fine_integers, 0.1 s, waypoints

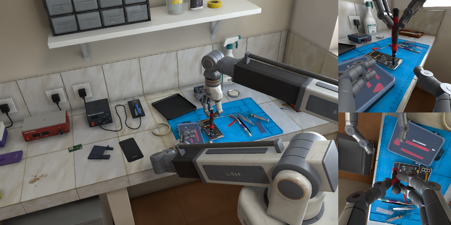R 572 177 143, 0 -1 -100, 96 27 -1, 6, tips 0 -13 145, 12 12 146, -12 10 147. L 530 244 66, 52 -83 -22, -85 -53 0, 69, tips 0 44 145, 12 -42 147, -12 -43 147. Camera -360 583 896, 79 -19 -59, -28 -96 -7
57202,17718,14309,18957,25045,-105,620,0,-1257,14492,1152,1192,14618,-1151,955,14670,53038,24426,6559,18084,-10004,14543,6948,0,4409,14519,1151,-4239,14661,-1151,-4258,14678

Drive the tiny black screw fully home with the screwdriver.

56961,17784,14181,24795,19113,-86,0,0,-489,14200,1152,397,14323,-1152,529,14523,53081,24384,6516,18022,-9975,14586,6966,0,4434,14519,1151,-4278,14662,-1151,-4251,14668
